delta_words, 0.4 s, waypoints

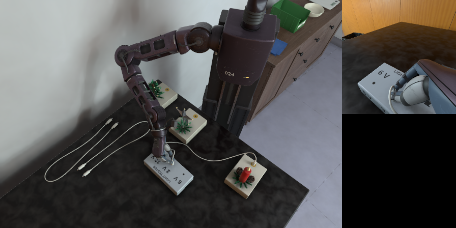R 0 998 465, 56 79 -24, -48 7 -88, 0, tips 14 33 105, 15 47 106, 6 38 53, -9 36 47, -18 35 43. Base. Camera 2071, 0 82 57, 100 0 0

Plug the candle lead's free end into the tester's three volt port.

R left 1 down 9 away 2 tipaway 0t501515494i502486495m500500500r500500500l501499501 B500500500
